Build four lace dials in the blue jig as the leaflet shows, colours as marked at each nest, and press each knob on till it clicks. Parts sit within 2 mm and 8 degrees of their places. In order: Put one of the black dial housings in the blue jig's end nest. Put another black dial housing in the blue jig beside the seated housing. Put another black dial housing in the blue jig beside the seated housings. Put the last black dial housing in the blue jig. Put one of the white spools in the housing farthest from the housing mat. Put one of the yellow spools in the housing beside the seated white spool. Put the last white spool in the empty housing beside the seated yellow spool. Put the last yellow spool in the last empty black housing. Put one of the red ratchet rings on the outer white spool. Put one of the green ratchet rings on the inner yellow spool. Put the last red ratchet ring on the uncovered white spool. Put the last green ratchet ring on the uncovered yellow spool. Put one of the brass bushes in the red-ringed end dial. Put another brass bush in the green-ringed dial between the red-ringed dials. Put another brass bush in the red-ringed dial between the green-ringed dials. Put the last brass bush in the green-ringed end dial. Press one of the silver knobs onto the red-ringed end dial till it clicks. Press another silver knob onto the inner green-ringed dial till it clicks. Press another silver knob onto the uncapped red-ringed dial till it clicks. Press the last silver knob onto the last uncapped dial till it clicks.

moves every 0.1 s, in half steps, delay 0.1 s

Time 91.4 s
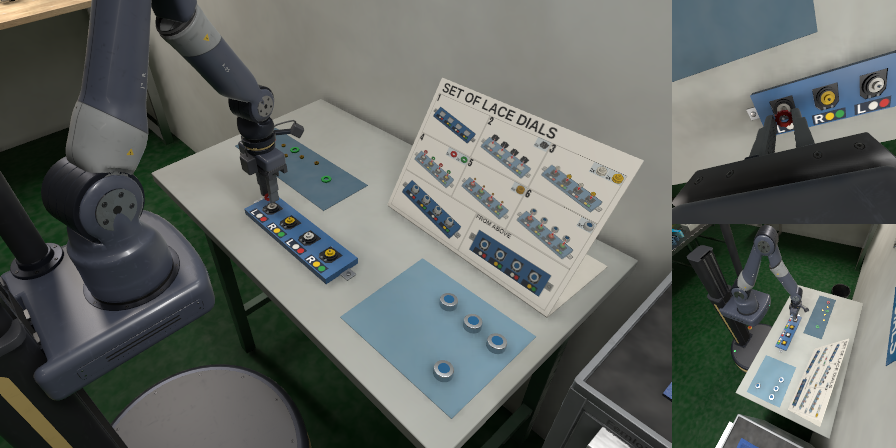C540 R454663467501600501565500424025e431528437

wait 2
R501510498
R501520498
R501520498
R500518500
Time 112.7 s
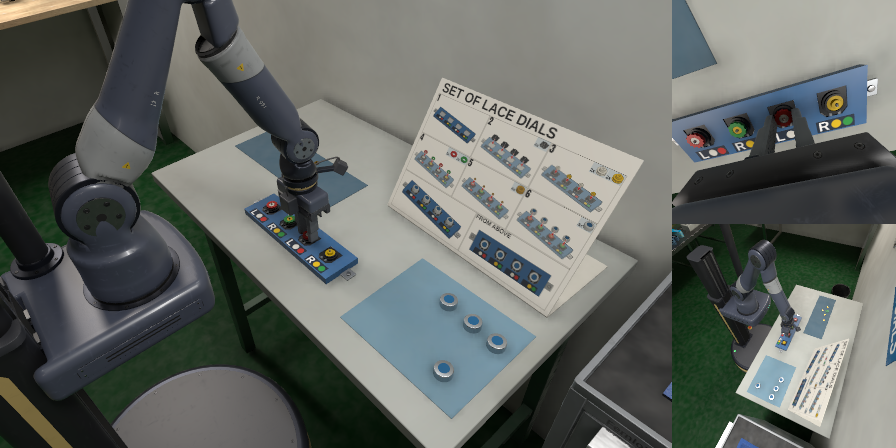C540 R476669440501600501565500424025e449531424

hold
hold
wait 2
R498482499
R498464506
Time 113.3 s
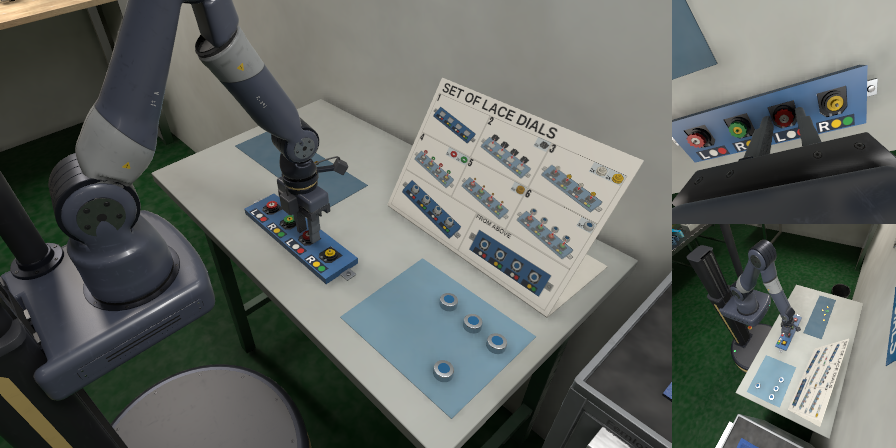C540 R476669440501600501565500424035e449531424

R494462529
R491472556
R488482582
R486490596
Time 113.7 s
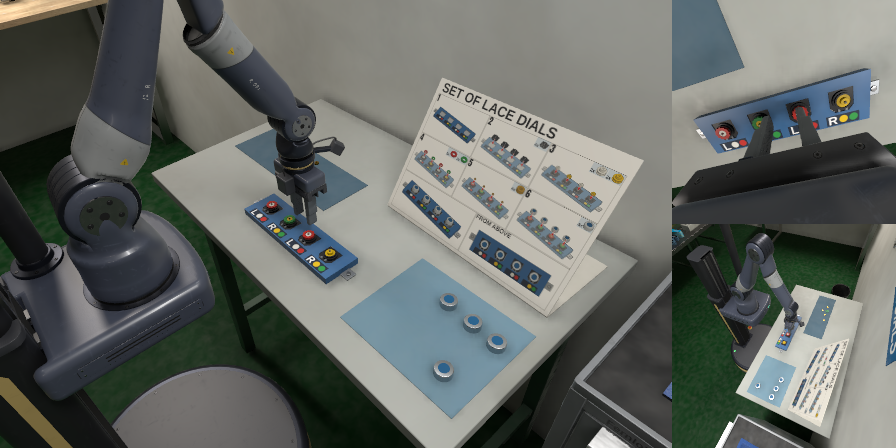C540 R474661449501600500565500424035e442528425

R484496602
R484498603
R484500602
R485500600
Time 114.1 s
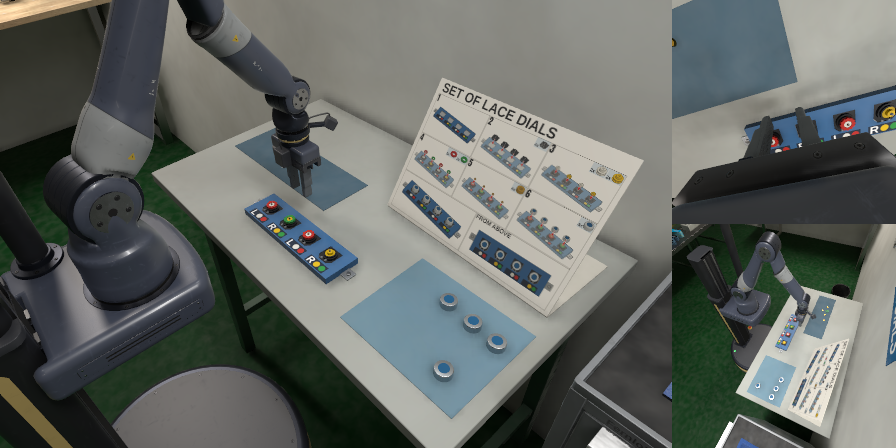C540 R471661471501600500565499424035e439530436

R485500600
R484498602
R486498604
R487498600
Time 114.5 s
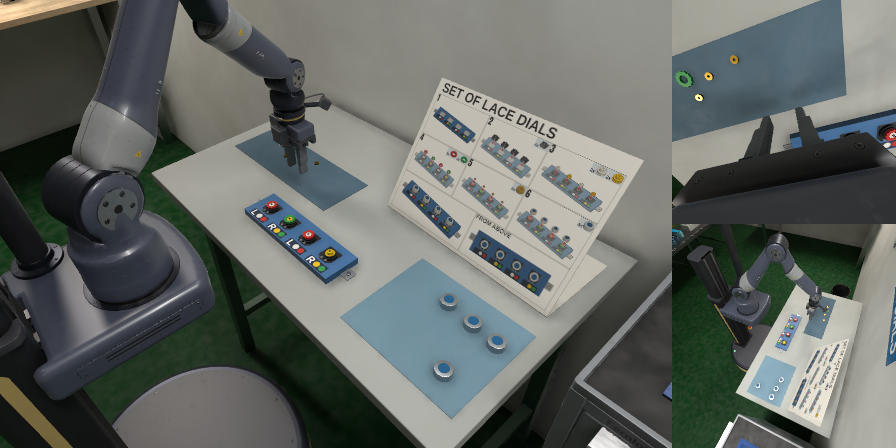C540 R468661497501600500564499424035e436538450

R485498600
R485500600
R484504602
R486508596502500501500
